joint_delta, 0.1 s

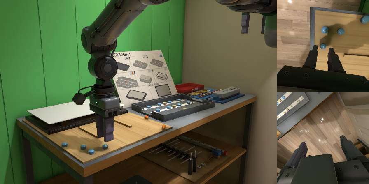R joints 149 19 -114 128 -52 42 -159, 318 -54 369, 0 0 -100, 0 -100 0, 94. L joints 89 117 -114 107 -66 -6 9, 162 618 51, 0 -1 -100, 94 35 0, 30. Torso joints 605. Base. Camera -516 736 342, 93 -31 -22, -31 -95 0

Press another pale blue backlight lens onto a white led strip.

L499500499500502498500500
